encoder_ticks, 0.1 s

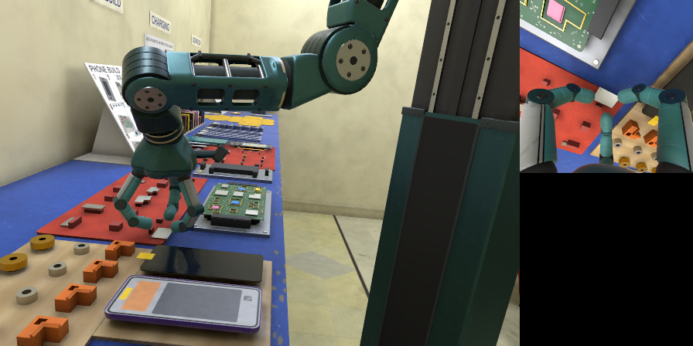R joints 4 10 77 -38 -100 -73, 402 -92 18, 0 0 -100, 41 91 0, 37, tips 0 -27 137, 23 13 137, -23 13 136. Torso joints 813. Base. Camera 474 457 262, -38 -89 -25, -93 37 9
2098,2161,2925,1614,906,1220,37,0,-27,137,23,13,137,-23,13,136,813,0,0,2048

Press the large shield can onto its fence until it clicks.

2099,2165,2893,1620,930,1245,37,0,-27,136,23,13,137,-23,14,136,813,0,0,2048
